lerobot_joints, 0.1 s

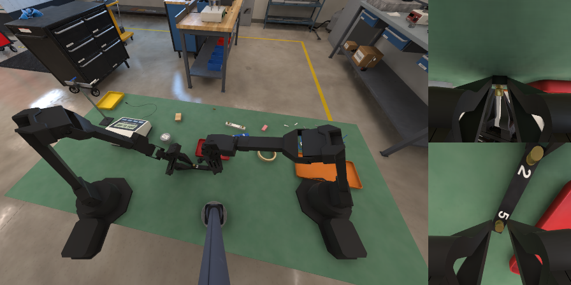R joints 73 36 74 0 71 141, 210 11 880, 0 -1 -100, 93 36 0, 21. L joints 45 16 140 109 44 -152, 222 115 865, -11 -82 -56, 99 -13 0, 19. Head 0 55. Camera -88 0 1508, 57 0 -82, 0 -100 0
{"right_j1.pos": 72.7, "right_j2.pos": 35.8, "right_j3.pos": 74.2, "right_j4.pos": -0.2, "right_j5.pos": 70.5, "right_j6.pos": 141.5, "right_grip.pos": 31, "left_j1.pos": 45.4, "left_j2.pos": 15.5, "left_j3.pos": 139.9, "left_j4.pos": 109.3, "left_j5.pos": 43.9, "left_j6.pos": -152.0, "left_grip.pos": 29, "pan.pos": 0.0, "tilt.pos": 55.0}

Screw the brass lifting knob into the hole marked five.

{"right_j1.pos": 72.7, "right_j2.pos": 35.8, "right_j3.pos": 74.2, "right_j4.pos": 0.0, "right_j5.pos": 70.6, "right_j6.pos": 116.1, "right_grip.pos": 31, "left_j1.pos": 45.4, "left_j2.pos": 15.5, "left_j3.pos": 139.9, "left_j4.pos": 109.3, "left_j5.pos": 43.9, "left_j6.pos": -152.0, "left_grip.pos": 14, "pan.pos": 0.0, "tilt.pos": 55.0}
